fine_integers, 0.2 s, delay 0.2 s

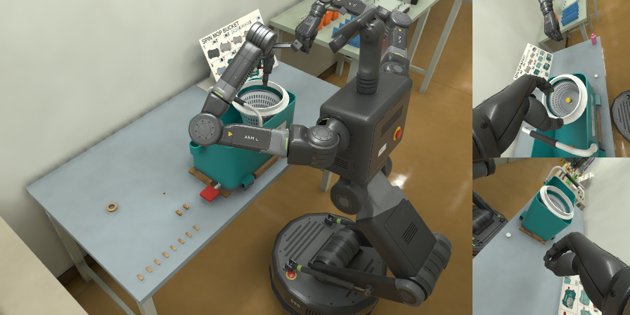R 453 -324 986, 0 -1 -100, 6 100 -1, 0, tips 16 43 124, 24 52 125, 6 49 125, -10 42 60, -21 40 55. L 363 77 1095, 0 0 -100, -54 84 0, 63, tips 15 -8 125, 24 -86 126, 7 -86 125, -10 -40 66, -21 -40 59. Base. Camera -308 1000 1848, 46 -53 -71, -75 -66 0
45304,-32359,98628,-900,-31403,80,0,1620,4280,12411,2437,5155,12536,594,4893,12478,-962,4163,6003,-2128,3989,5483,36272,7656,109515,-8777,30113,20,6298,1508,-794,12457,2358,-8593,12567,675,-8589,12508,-972,-3992,6572,-2148,-3956,5898,0,0,0

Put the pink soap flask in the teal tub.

45345,-32416,98576,-896,-31399,78,0,1513,4654,12324,2364,4926,12451,599,4886,12479,-971,4185,5991,-2093,3985,5500,36322,7581,109495,-8781,30117,24,6334,1511,-770,12455,2356,-8612,12567,672,-8608,12511,-978,-4012,6514,-2120,-3950,5842,-3406,-11547,-17
